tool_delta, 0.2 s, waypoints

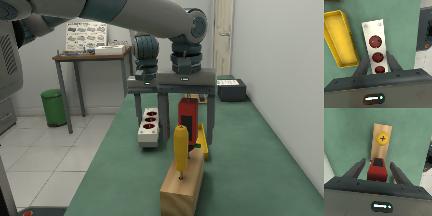R 50 311 583, 1 100 0, -96 1 27, 94. L -56 393 839, 0 100 0, -100 0 5, 58. Base. Camera 443, -2 37 93, 100 4 0

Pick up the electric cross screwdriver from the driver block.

R500500499500500500460 L500500499500500500490 B500500500
